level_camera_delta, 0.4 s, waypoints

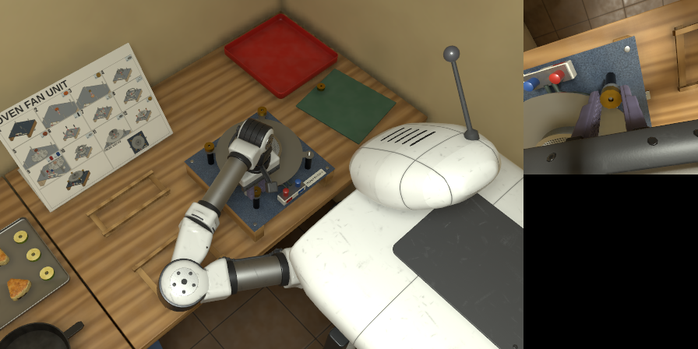R -11 1169 748, 0 100 0, -78 0 -62, 26. Base. Camera 1311, 0 83 56, 100 0 0

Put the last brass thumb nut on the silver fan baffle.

R500495501500501500509 B500500500
